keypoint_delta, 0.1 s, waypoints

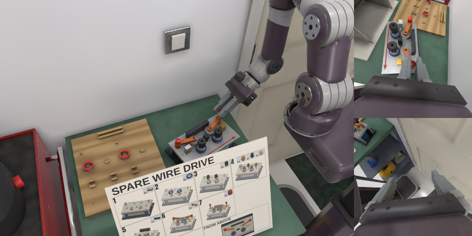R 680 696 861, -66 74 9, 23 9 97, 94. L 148 759 653, -66 68 -33, -45 1 89, 16. Base. Camera 884, 0 77 63, 100 0 0

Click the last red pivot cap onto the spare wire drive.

R500500500 L498500499509501486495501514 B501500499
